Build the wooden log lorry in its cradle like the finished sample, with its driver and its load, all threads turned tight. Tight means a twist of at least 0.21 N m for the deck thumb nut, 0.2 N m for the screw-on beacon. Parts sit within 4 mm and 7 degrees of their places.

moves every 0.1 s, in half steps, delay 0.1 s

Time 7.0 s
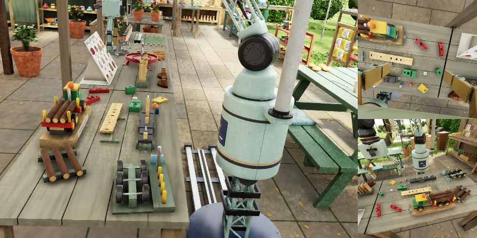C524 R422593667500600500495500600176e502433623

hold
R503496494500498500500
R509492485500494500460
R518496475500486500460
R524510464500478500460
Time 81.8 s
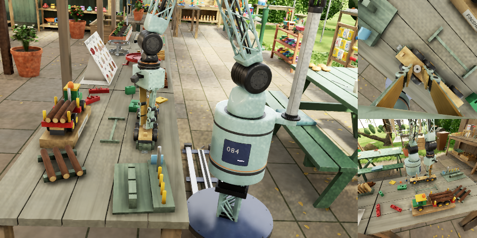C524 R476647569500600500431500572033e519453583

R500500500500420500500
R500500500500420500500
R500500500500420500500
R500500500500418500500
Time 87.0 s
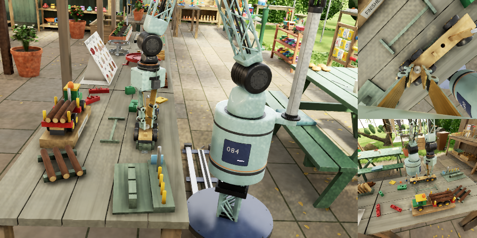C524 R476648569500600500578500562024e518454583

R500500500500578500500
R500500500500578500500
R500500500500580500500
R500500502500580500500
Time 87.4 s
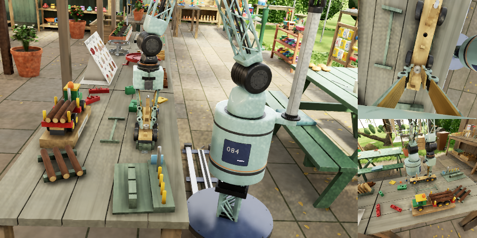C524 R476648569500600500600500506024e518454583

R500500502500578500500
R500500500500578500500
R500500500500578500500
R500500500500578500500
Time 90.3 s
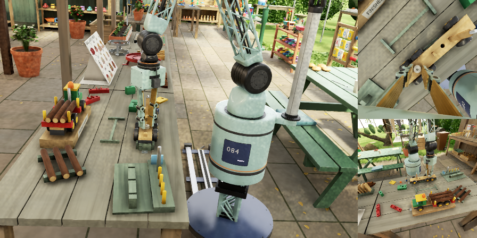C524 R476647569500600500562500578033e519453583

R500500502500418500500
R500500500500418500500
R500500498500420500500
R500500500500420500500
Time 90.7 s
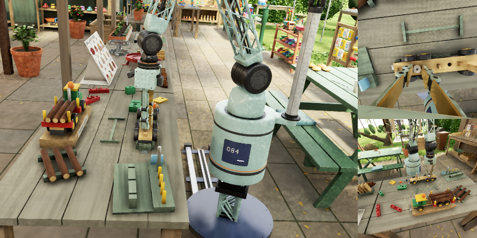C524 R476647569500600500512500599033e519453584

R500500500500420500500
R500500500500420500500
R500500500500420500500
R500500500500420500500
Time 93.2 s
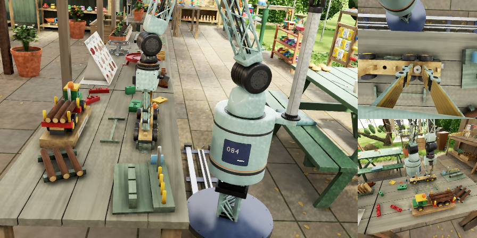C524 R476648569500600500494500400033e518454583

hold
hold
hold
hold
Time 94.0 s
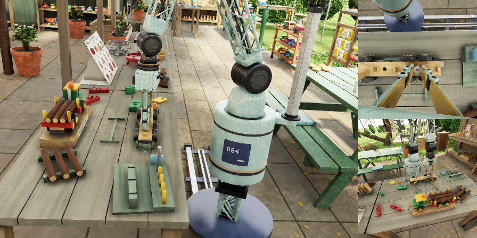C524 R476648569500600500484500401026e518454583

R500498502500580502500
R500498502500578500500
R500498502500578500500
R500498502500578500500
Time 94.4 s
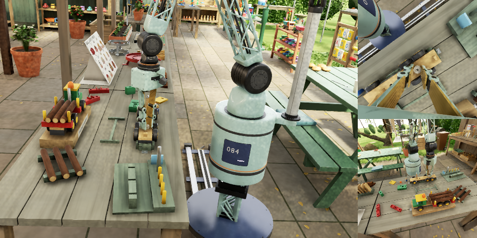C524 R476648569500600500431500427026e518454583

R500498502500580500500
R500498502500580500500
R500498502502578500500
R500498502502578500500
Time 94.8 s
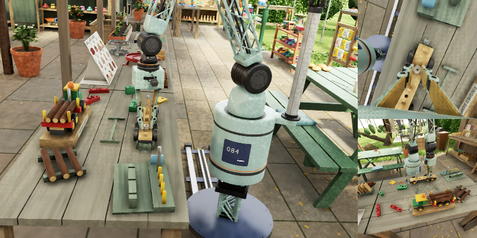C524 R476648569500600500402500479026e518454583

R500498500500580500500
R500498500500580500500
R500498500500578500500
R500500502500578500500
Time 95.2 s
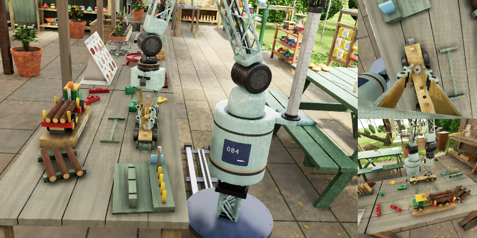C524 R476648569500600500408500539026e518454583

R500500500500578500500
R500500500500578500500
R500500500500578500500
R500500500500580500500
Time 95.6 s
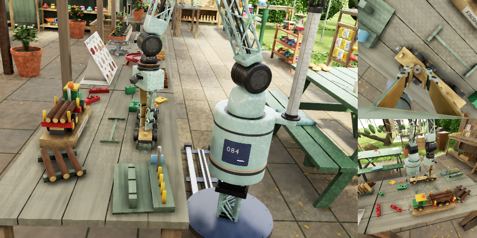C524 R476648569500600500446500584025e518454583

R500500500500578500500
R500500500500578500500
R500500500500578500500
R500500500500578500500
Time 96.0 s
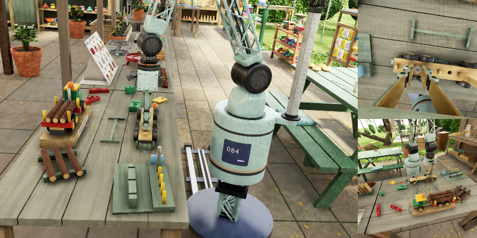C524 R476648569500600500503500600025e518454583

R500500500500580500500
R500500500500580500500
R500500500500578500500
R500500500500578500500
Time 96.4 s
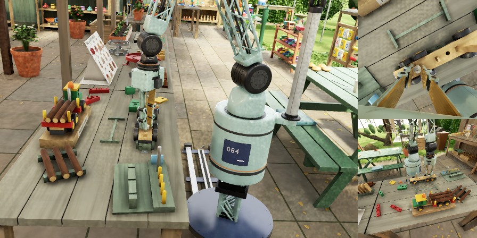C524 R476648569500600500559500580025e518454583

R500500500500578500500
R500500500500578500500
R500500500500578500500
R500500500500578500500
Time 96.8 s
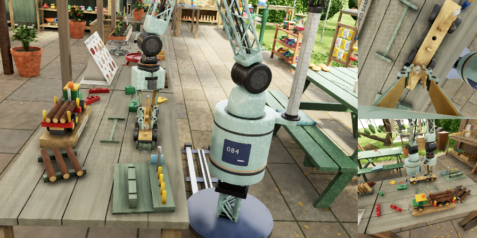C524 R476648569500600500594500533025e518454583

R500500500500580500500
R500500500500580500500
R500500500500578500500
R500500500500578500500
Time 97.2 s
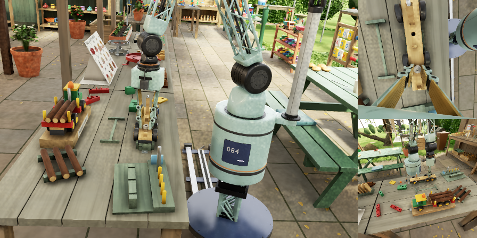C524 R476648569500600500596500473025e518454583

R500500500500578500500
R500500500500578500500
R500500500500568500500
R500500500500538500500
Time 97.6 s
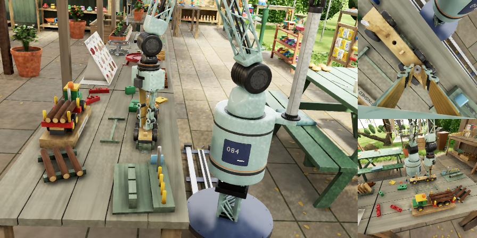C524 R476648569500600500564500423025e518454583

R500500500500512500500
hold
hold
R500500500500500500510
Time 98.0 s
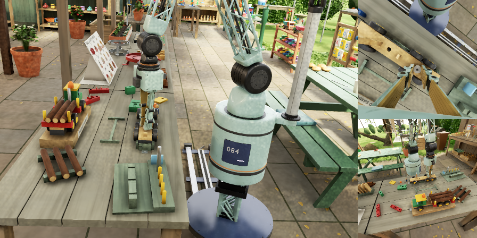C524 R476648569500600500550500413025e518454583

R500500500500500500507
hold
hold
R500498502500494500500
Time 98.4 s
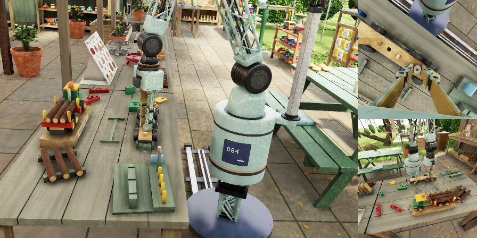C524 R476648569500600500550500413033e518454583

R500494502500480500500
R500490500500462500500
R500494498500442500500
R500498500500426500500
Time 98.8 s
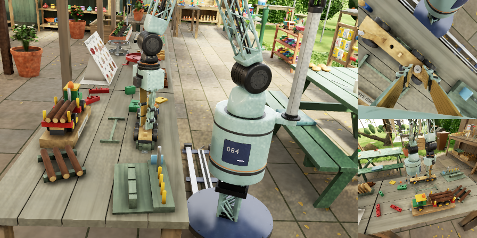C524 R476647569500600500563500422033e519453583

R500502500500420498500
R500500500500420498500
R500500500500420500500
R500500500500420500500
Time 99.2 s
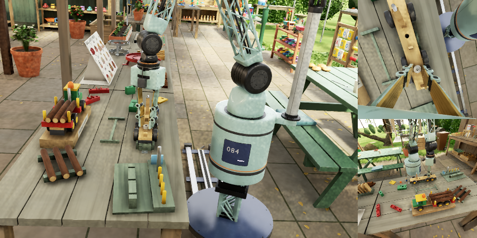C524 R476647569500600500595500470033e519454583

R500500500500420500500
R500500500500420500500
R502500500500420500500
R500500500500420500500
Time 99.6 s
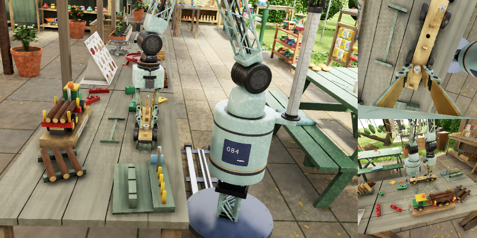C524 R476647569500600500595500530033e519453583

R500500500500420500500
R500500500500420500500
R498500500500420500500
R500500500500420500500
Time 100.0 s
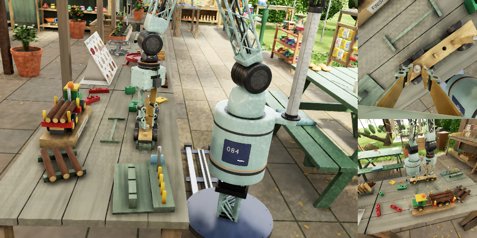C524 R476647569500600500560500580033e519453583

R500500500500420500500
R500500500500420500500
R500500500500420500500
R500500500500420500500
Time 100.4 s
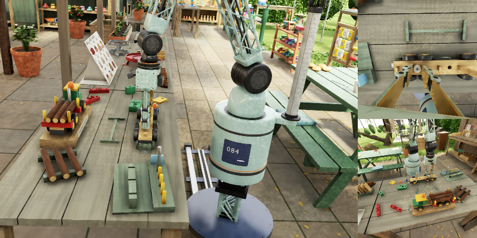C524 R476647569500600500503500600033e519453583

R500500500500420500500
R500500500500420500500
R500500500500420500500
R500500500502420500500
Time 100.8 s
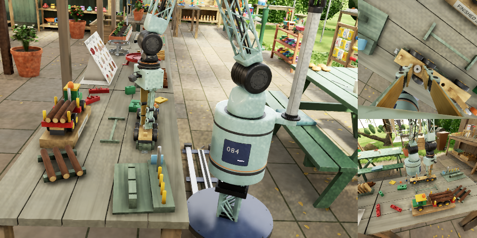C524 R476647569500600500445500583033e519453584

R500500500502420500500
R500500500500420500500
R500500500500420500500
R500500500500420500500
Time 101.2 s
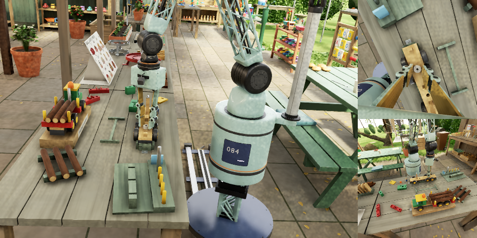C524 R476647569500600500407500536033e519453583

R500500500500420500500
R500500502500420500500
R500500500500420500500
R500500500500420500500
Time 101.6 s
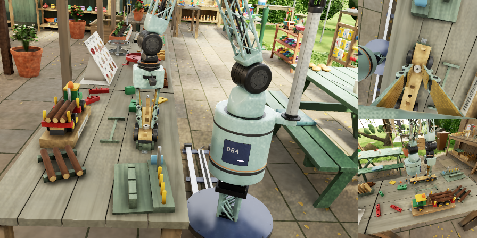C524 R476647569500600500403500475033e519453583

R500500500500420500500
R500500500500420500500
R500500500500420500500
R500500500500420500500
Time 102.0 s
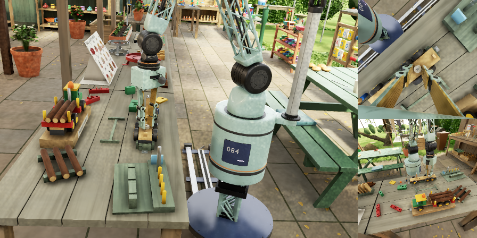C524 R476647569500600500441500419033e519453583

R500500500500420500500
R500500500500420500500
R500504500500434500500
R500508500500454500500
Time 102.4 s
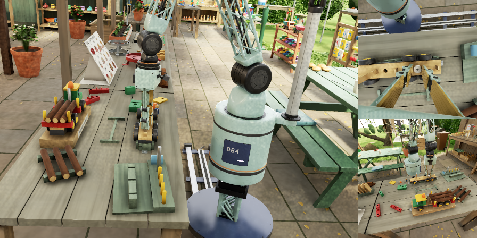C524 R476647569500600500498500400033e519454583

R500506500500474500500
R500502500
hold
R500500500500502500467
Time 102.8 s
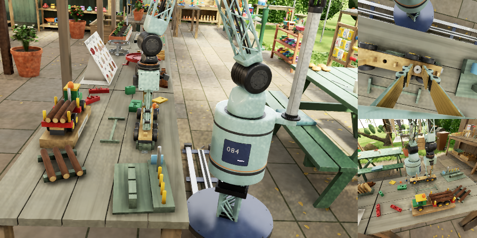C524 R476648569500600500514500401033e518454583

hold
hold
hold
R500500500500502500500
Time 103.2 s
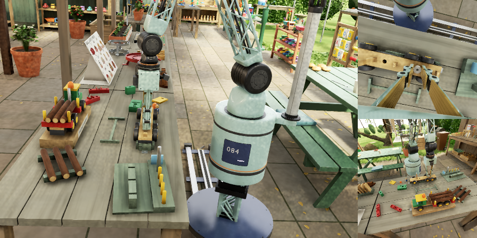C524 R476648569500600500514500401026e518454583

R500500500500526500500
R500500500500558500500
R500500500500576500500
R500500502500580500500
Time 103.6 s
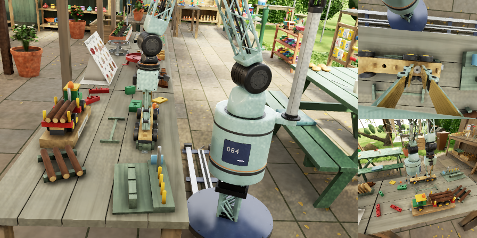C524 R476648569500600500492500400026e518454583

R500500502500578500500
R500500502500578500500
R500500502500580500500
R500500502500580500500
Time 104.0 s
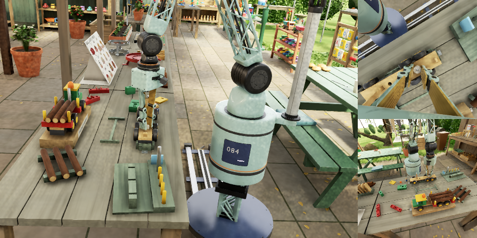C524 R476648569500600500437500423026e518454583

R500500502500578500500
R500500502500578500500
R500500502500578500500
R500500502502578500500
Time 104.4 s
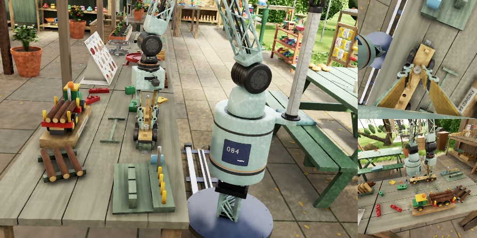C524 R476648568500600500404500472026e518454583

R500500502502578500500
R502500502500580500500
R502500502498580500500
R502500502500578500500
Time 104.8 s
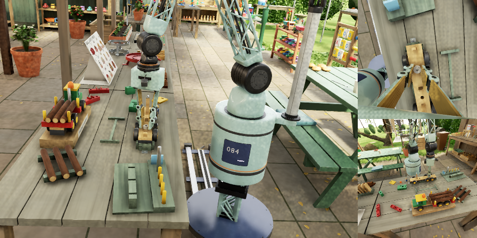C524 R476648569499600499408500539026e518454583

R502500502502578498500
R502500502500580498500
R500500500500582500500
R498500500500582500500
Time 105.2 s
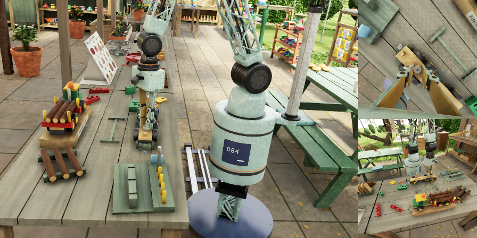C524 R476648569500600500439500579027e518454583

R498500500500580500500
R500498502500580500500
R500498500500580500500
R500498500500566500500
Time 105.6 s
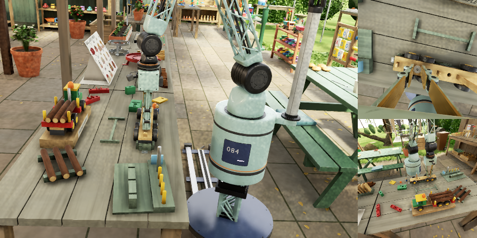C524 R476648569500600500495500600025e518454583

R500500502500536500500
hold
hold
R500500502500538500500
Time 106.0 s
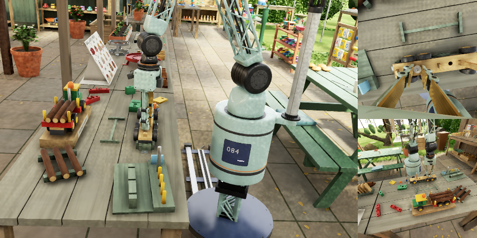C524 R476648569500600500524500597026e518454583

R500500502500572500500
R500500502500584500500
R500500500500582500500
R500500500500582500500
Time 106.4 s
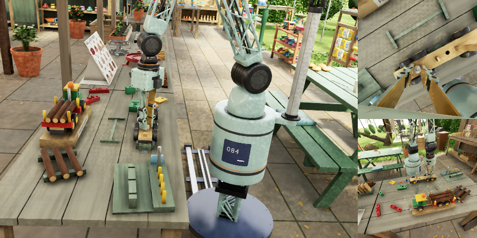C524 R476648569500600500563500578025e518454583

R500500500502578500500
R500500500502550500500
R500500500500518500500
hold
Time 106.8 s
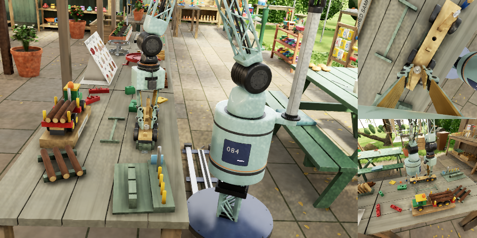C524 R476648569500600501593500537026e518454583

hold
R500500500500500500510
R500500500500500500507
hold
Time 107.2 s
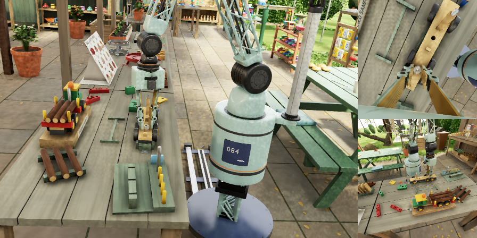C524 R476648569500600500593500537027e518454583

hold
R500496500
R500482500
R500462502500500500540
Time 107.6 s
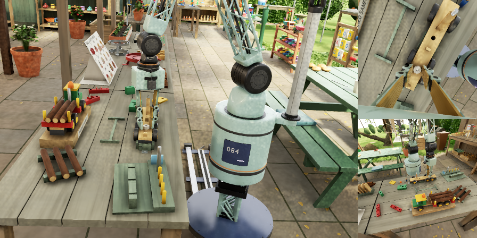C524 R476648569500600500593500537033e518454583

R492440511500498500540
R480428523500496500540
R464430543500492500540
R449442560500488498540
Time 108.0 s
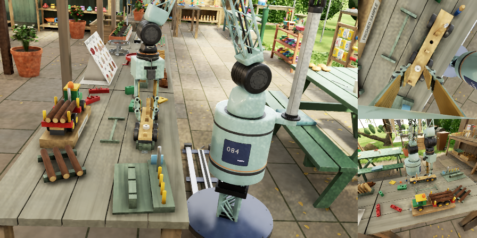C524 R474636571500600500593501538053e529448589

R441456575502486498540
R436466580502484500540
R431476584504484501540
R429486585504484501533
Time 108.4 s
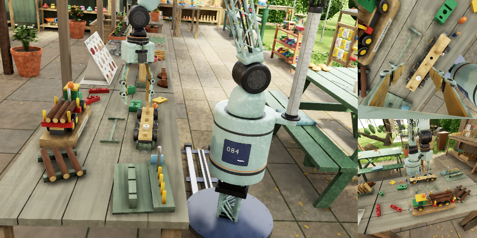C524 R462625586500600498588501548099e532446598

R429492585504484501500
R430494588504484503500
R428498587504484503500
R428502587506486503500
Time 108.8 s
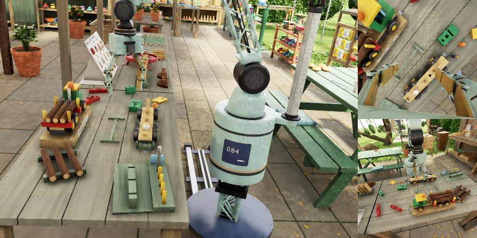C524 R447622604501600498581500558132e524449607

R429504585506486503500
R429504585504484503500
R430504588504484503500
R428502587504484503500
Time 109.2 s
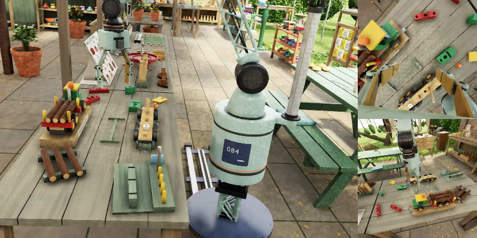C524 R431622622501600498574500567132e513454615

R428502587504484503500
R428504587504484503500
R430504588504484503500
R428506587504484503500
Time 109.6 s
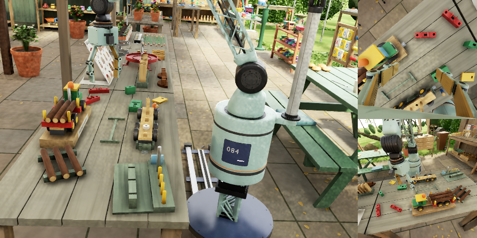C524 R416622641501600498565501576132e503461625

R428510587504484503500
R431516586503486505500
R438530577503488505500
R447548564504492503500
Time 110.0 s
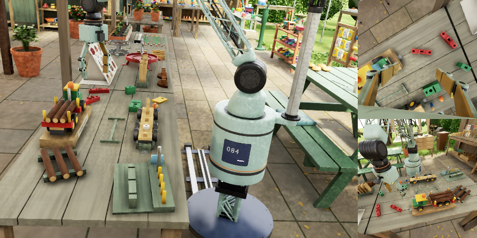C524 R400623659501600498555501583132e492471635

R464570543504496503500
R484582520
R497580506
R500572502
